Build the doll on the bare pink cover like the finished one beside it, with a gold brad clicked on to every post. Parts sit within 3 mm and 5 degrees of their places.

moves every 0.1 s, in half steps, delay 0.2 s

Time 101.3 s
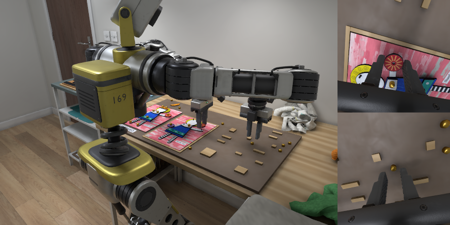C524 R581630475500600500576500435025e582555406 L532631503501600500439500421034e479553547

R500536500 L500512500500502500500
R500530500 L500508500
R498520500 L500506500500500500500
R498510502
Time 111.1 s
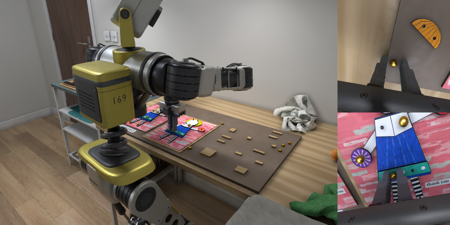C524 R500633501500600500575500434012e560565464 L498638606500600500435500424024e444560564

hold
R500500502
R500502502
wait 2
R500500500500500500510 L500504502500500500476
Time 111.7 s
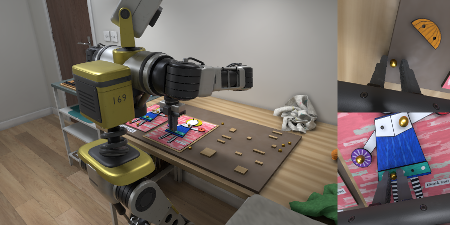C524 R500634501500600500575500434012e560565464 L498638606500600500435500424024e444560564

R500500500500500500507
hold
L500504500
L500502500
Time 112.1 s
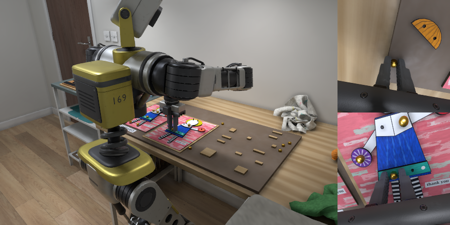C524 R500634501500600500575500434019e560565464 L498638606500600500435500424012e444560564

R500494500 L500492500
R500486500e502486502 L500478500
R500480500 L501460494
R502476500 L502454481
R505478497500498500500 L507460456e475464507
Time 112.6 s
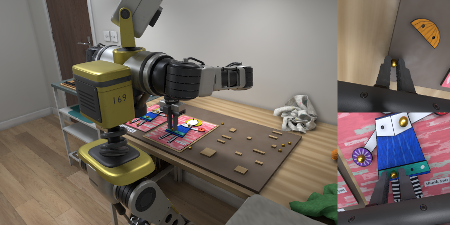C524 R500632501500600500575500434019e560564464 L498637606500600500435500424012e444559564

R515484493 L512470428
R540490484500494500500 L514482407
R566496475500490500500 L514490395
R587500464500488500500 L516496389
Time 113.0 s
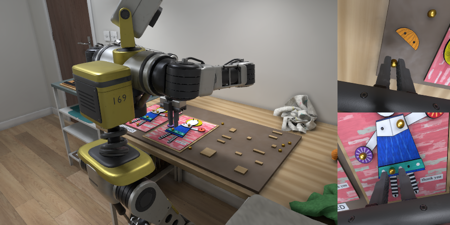C524 R501628501500600500576500435019e562561463 L500628597500600500435500424012e438552566

R596500460500486500503e556480415 L518498386
R600500460500484500500e553476408 L518500386
R600500460500484500500 L516500389e522490498
R600500458500486500500 L517500391
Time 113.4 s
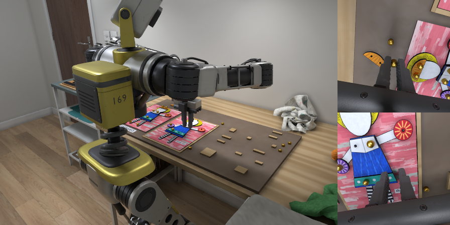C524 R518627494500600500581500442020e573558449 L503627574500600501435500424012e435550566

R600500458500486500500 L518500388
R602502459498486498500 L516502389
R602500461500486498500 L516502389
R600500460500484500503 L517504391e558498486
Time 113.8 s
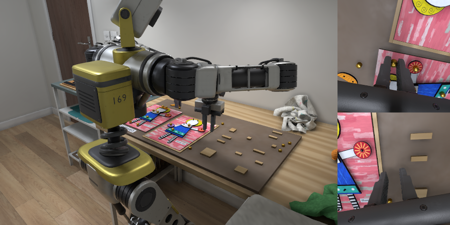C524 R543627484499600500588501453022e582554423 L508627547500600500435500424012e443549565

R600500458500484500500 L516508395
R600500460500486498500 L515510411
R600500460500486498500 L511512431
R600500460500484500500 L506510458
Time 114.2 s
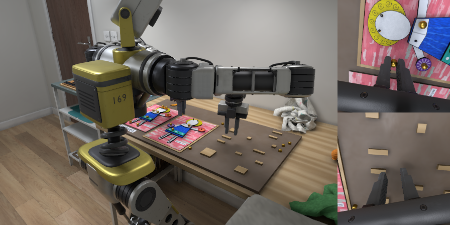C524 R562627476499600500592501461025e583553410 L511628526500600501435500424012e453549562

R600500460500484500500 L504506479
R598504460500486498500e494496471
R594510461500486498500e496496480
R581512467500488500500
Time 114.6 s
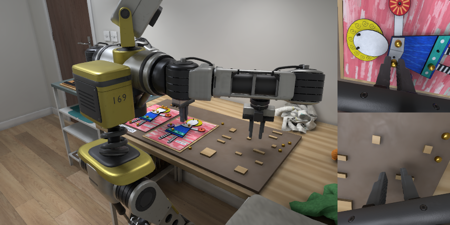C524 R584627468499600501596501472025e581553398 L513630516500600500435500424012e461551560

R562512475500490500500
R540508484500494498500
R521506492500496498500
hold
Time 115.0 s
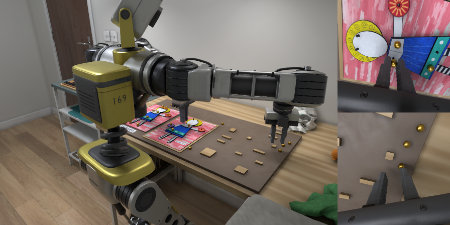C524 R601629461499600500598501480025e581553395 L513630516500600500435500424012e461551560

hold
hold
L500504500
R500502500 L500508500
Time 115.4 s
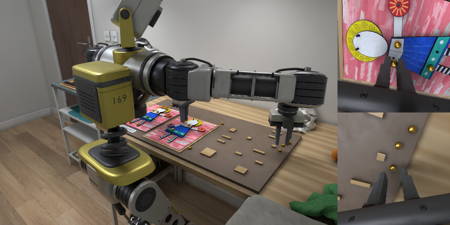C524 R604630460500600500598500482025e581553395 L513630516500600500435500424012e461551560

R500512500 L500510500
R498524500 L500512500
R498532500 L500512500
R500534502 L500510500
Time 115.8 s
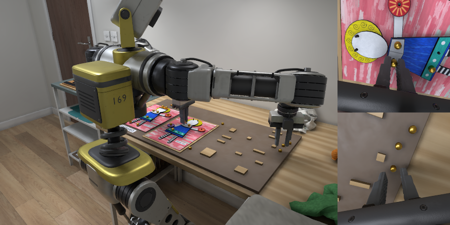C524 R604632460500600500598500482025e581553395 L513631516500600500435500424012e461552560

R500528502 L500506500
R500520502 L500504500
R500510500
L500502500
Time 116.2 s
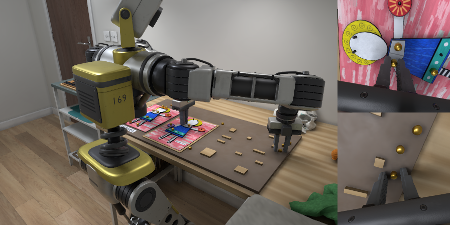C524 R604638460500600500598500482025e581556397 L513633516500600500435500424012e461553559

hold
hold
L502500500500500500510
L502500500500500500507
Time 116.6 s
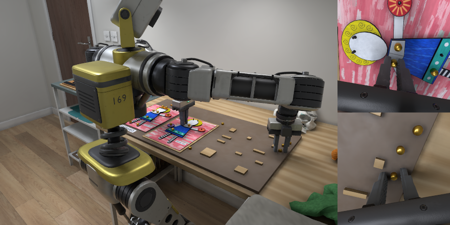C524 R604639460500600500598500482025e581556397 L513634516500600500435500424012e461554559

L500498500
L500486500
L500476500e498478502
L500482500e500482500
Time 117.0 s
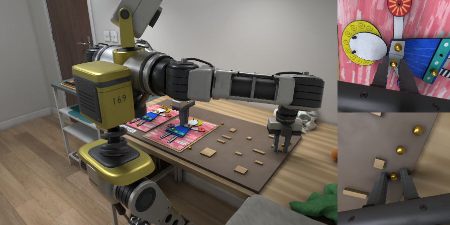C524 R604639460500600500598500482025e581556397 L513633516500600500435500424019e461554559

L500494500
hold
L502500500500500500497
hold
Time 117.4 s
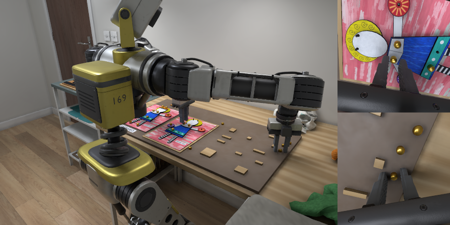C524 R604639460500600500598500482025e581556397 L513630516500600500435500424019e461551560

L500500500500500500484
hold
L500502500
L502510500
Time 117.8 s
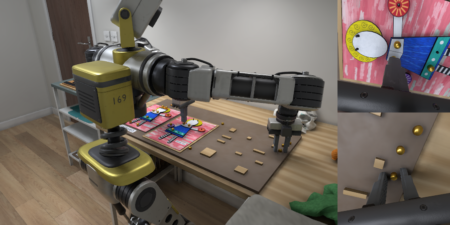C524 R604639460500600500598500482025e581556397 L513630516500600500435500424000e461551560

L500520500
L500522502
L498528502
L498528502
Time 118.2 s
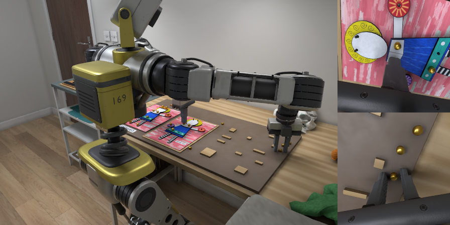C524 R604639460500600501598500482025e581556397 L513631515501600500435501424000e461551559

L498526502
L498516502
L498506502
L498500502
L500496502500500500519
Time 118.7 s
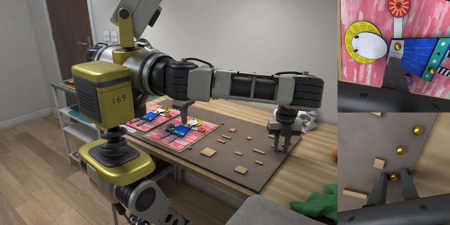C524 R604639460500600501598500482025e581556397 L513631515501600500435500424000e461552559

L500496500
hold
L500498500
L500500502
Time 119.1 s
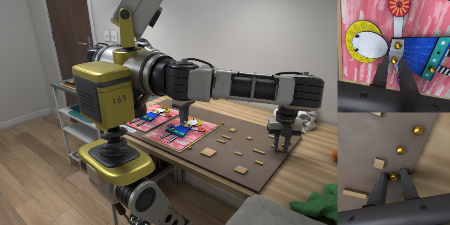C524 R604639460500600500598500482025e581556397 L513631516500600500435500424019e461552560

L500510500
L500520500
L502516500
hold
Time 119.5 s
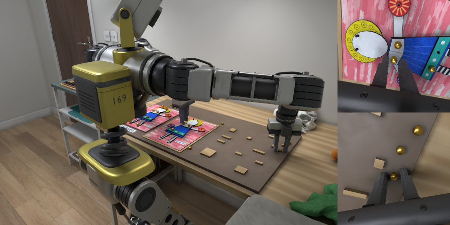C524 R604639460500600500598500482025e581556397 L513632516500600500435500424019e461553559

L500502500
L500502500500500500481
hold
L500500500
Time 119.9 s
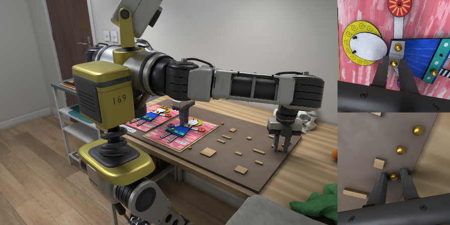C524 R604639460500600500598500482025e581556397 L513633516500600500435500424019e461553559

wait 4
L500498500
L500496500
hold
hold
hold
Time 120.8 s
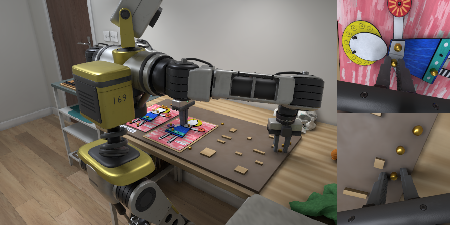C524 R604639460500600500598500482025e581556397 L513633516500600500435500424012e461553559

L502500500
hold
L500502500
R500504498500500500475 L500500500500500500510
L500500500500500500507
hold
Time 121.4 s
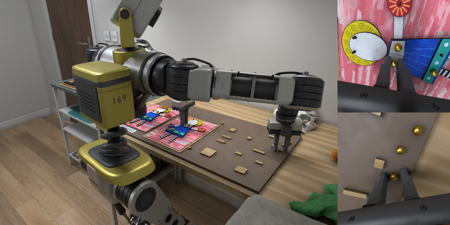C524 R604639460500600500598500482025e581556397 L513633516500600500435500424012e461553559

hold
R500502500 L500500500
R500492500 L500494500
R498478500 L500486500
R494462501 L500480500
R482458502500498500500 L500476500
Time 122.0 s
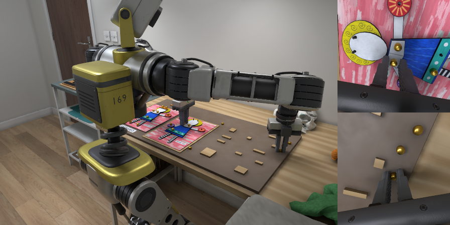C524 R603638460500600500598500482012e581556397 L513633516500600500435500424019e461553559

R459462508500494500500 L500480508500496500500
R433470513500490500500e501482494 L498484521500492500504
R412480518500488500500 L493490548500480500500e468490513
R400490518498486502500 L491494577500468500505e453488518
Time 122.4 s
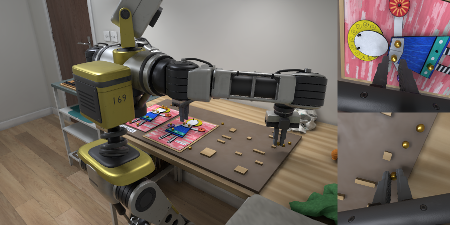C524 R599630461500600500599500484012e580554394 L513628516500600500436500423019e460551560

R394498521498486502500 L488498602500458500500e439490520
R394500521500486500500 L486502615500452500504
R394502519500486500500 L485502621500448500500
R396500519500486502500 L485500621500448500503
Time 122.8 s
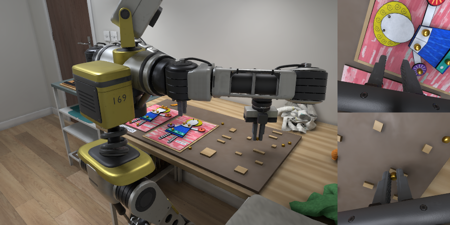C524 R579627465500600500600500493012e581551396 L511627531501600500454500411028e450548563

R396500521500484502500 L485500621500450500500
R396500521500484500500 L485502619500450502500
R396500521500486500500 L487504617500450502500e486502501
R396500521500486502500 L488508613500452500500e496504501
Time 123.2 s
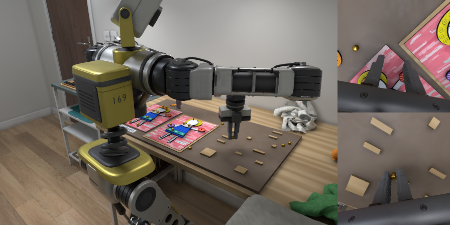C524 R556627469500600500600500504012e582552405 L508627558501600500490500400035e439550566

R396500521500486502500 L489510598502460500500e502506502
R396500519500486500500 L491514575502470500500
R396500519500486500500 L495510546502480500500
R396502521500486502500 L498506523500490500500
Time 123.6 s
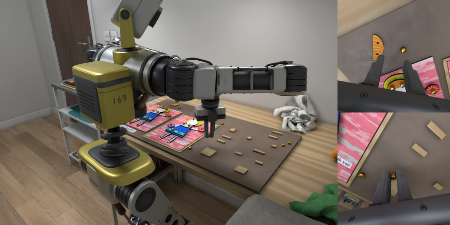C524 R533627473500600500599500515012e582555423 L504629581500600499525499403035e438551566

R396504521500486502500
R400508520500486500500
R416512517500488500500e445520584 L500500500502500500500
R435512513500490502500e453514560
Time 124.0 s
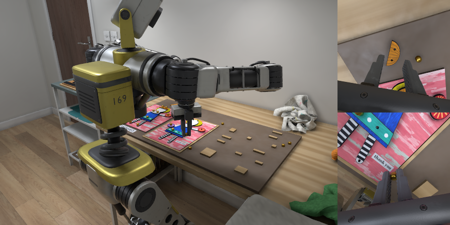C524 R508628478500600500596500527012e571561451 L504630588500600499534499406035e439552566

R461510508500494502500
R480506502
hold
hold
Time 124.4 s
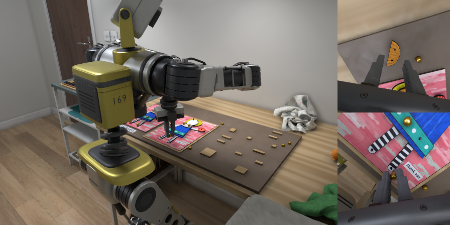C524 R496630480500600500595500532012e564564460 L504630588500600500534500406035e439552566

hold
R500506502
R500514502 L500502500
R500518502 L500512500
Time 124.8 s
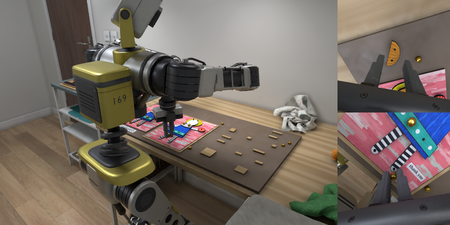C524 R495630480500600500595500533012e564564460 L504630588500600500534500406035e439552566

R500518502 L500522498
R500516500 L502532498
R500512500 L502536500
R500508500 L500530500
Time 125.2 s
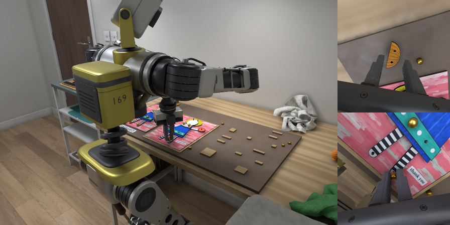C524 R495634480500600500595500532012e564566460 L504633588500600500534500406035e439553566

R500506500 L500518500
L500510500
hold
hold
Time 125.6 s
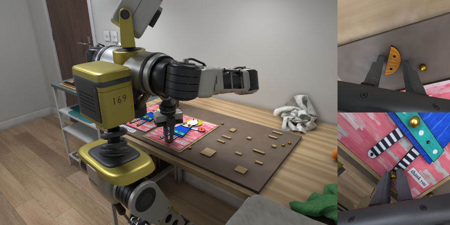C524 R495636480500600500595500532012e563567460 L504638588500600500534500406035e441557565

R500500500500500500510
R500500500500500500507
hold
hold
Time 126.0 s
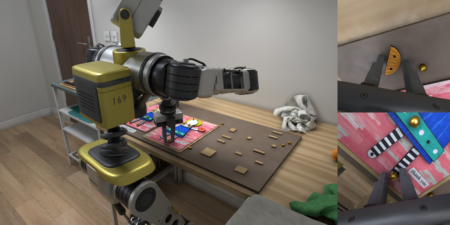C524 R495636480500600500595500532022e563567460 L504638588500600500534500406035e441557565

R500498502
R500486502
R500476502
R500482500
hold
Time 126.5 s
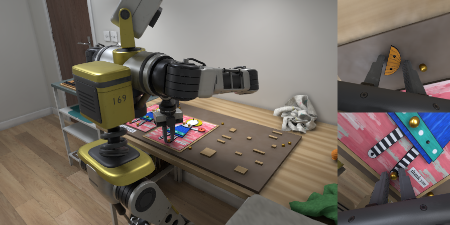C524 R495635480500600500595500533019e563567460 L504638588500600500534500406035e441557565

hold
R500500500500500500497
hold
R500502502500500500484
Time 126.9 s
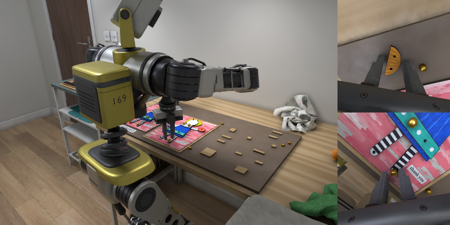C524 R495632480500600500595500533019e564565460 L504638588500600500534500406035e441557565

hold
R500502500
R500510500
R500518500
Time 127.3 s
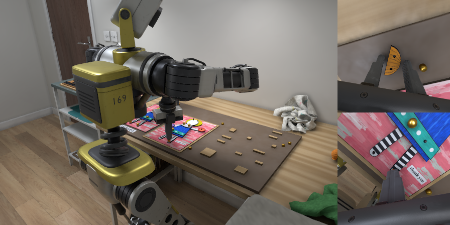C524 R495632480500600500595500533000e564565460 L504638588500600500534500406035e441557565

R500522500
R500528500
hold
hold
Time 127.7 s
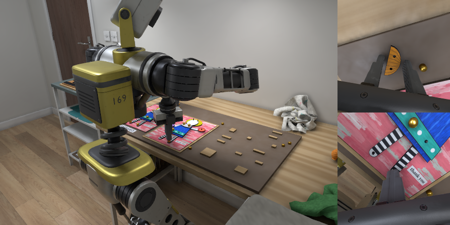C524 R495633480500600501595500533000e564566460 L504638588500600500534500406035e441557565

R500518500
R500508500
R500500500
R500496500500500500519
hold
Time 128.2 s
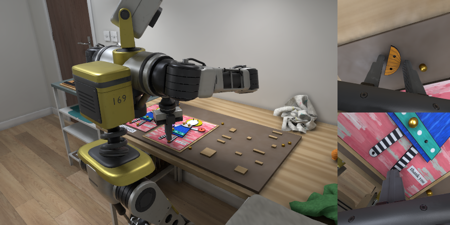C524 R495633480500600500595500533000e563566460 L504638588500600500534500406035e441557565

hold
hold
hold
R500510500
R500520500
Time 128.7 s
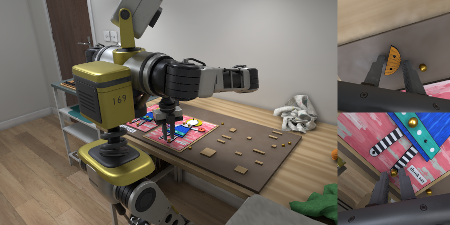C524 R495633480500600500595500533019e563566460 L504638588500600500534500406035e441557565

R500516502
hold
hold
R500500500500500500481
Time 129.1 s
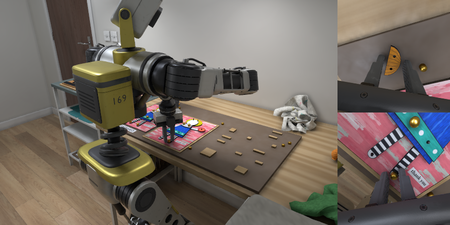C524 R495636480500600500595500533019e563567460 L504638588500600500534500406035e441557565

hold
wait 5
R500498500
R500496500
hold
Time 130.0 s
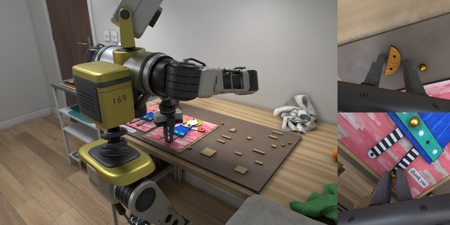C524 R495636480500600500595500533012e563567460 L504638588500600500534500406035e441557565

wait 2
R500500500
R500502500
hold
R500502500500500500510 L500502500500500500484
